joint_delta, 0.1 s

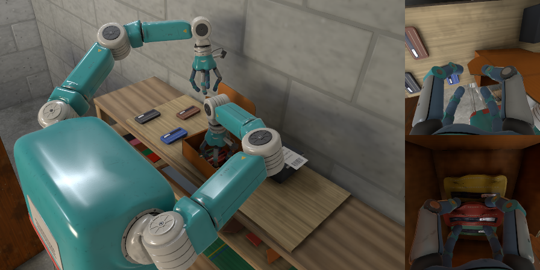R joints 106 21 -86 77 -80 79 126, 477 30 50, 7 0 -100, -65 76 -4, 57, tips 0 -35 123, 36 0 123, 0 36 123, -36 0 123. L joints 117 51 -96 65 -51 89 -13, 558 191 221, -2 -21 -98, 65 -74 14, 45, tips 0 29 123, 29 0 123, 0 -29 123, -29 0 123. Torso joints 329. Base. Camera -191 -643 853, 53 60 -60, 76 -65 3

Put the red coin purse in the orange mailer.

R493496495499493492501497t500502500i499500500m500498500r501500500 Lt500500500i500500500m500500500r500500500
